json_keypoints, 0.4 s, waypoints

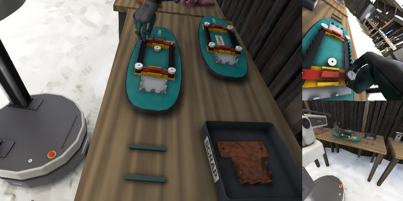R 650 114 920, 0 0 -100, -49 -87 0, 22, tips 16 29 122, 24 64 123, 6 66 123, -8 29 65, -17 31 56. Base. Camera 705 -640 1338, 1 68 -73, 99 10 10
{"arm": {"points": [650.2, 113.5, 1039.8, 660.1, 131.6, 919.8, 639.6, 95.4, 919.8], "thumb": [15.7, 28.5, 121.9], "index": [23.8, 64.1, 122.9], "middle": [5.8, 66.2, 122.6], "ring": [-7.9, 28.7, 64.8], "little": [-17.3, 30.8, 56.1]}, "base": [0.0, 0.0, 0.000]}

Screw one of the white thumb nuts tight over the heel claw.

{"arm": {"points": [650.4, 114.1, 1043.9, 656.5, 136.9, 923.9, 643.7, 90.9, 924.0], "thumb": [15.6, 25.1, 121.9], "index": [23.4, 68.5, 123.0], "middle": [5.9, 70.1, 122.7], "ring": [-8.1, 27.7, 64.8], "little": [-16.2, 30.8, 56.1]}, "base": [0.5, 0.0, 0.000]}
